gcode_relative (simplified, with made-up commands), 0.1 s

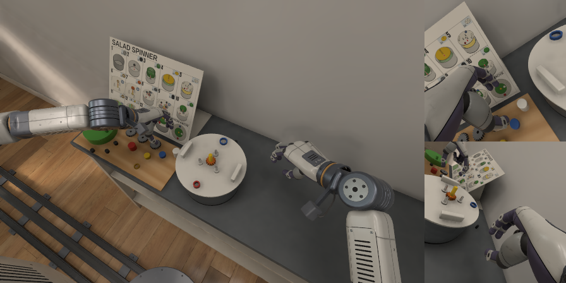R 580 -207 198, 17 30 -94, 47 81 35, 27, tips 15 26 124, 24 68 126, 6 68 125, -9 40 66, -21 39 60. L 541 184 137, 5 -16 -99, -100 4 -6, 59, tips 15 -10 124, 24 -84 125, 6 -85 125, -10 -40 66, -22 -39 60. Base. Camera 241 -194 753, 47 29 -83, 49 -87 -2

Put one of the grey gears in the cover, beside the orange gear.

T1 G91 G1 X0.0 Y0.0 Z0.0 A0.0 B0.0 C0.0 S26.3
T2 G91 G1 X1.1 Y14.1 Z-12.8 A1.8 B0.2 C-3.4 S60.9
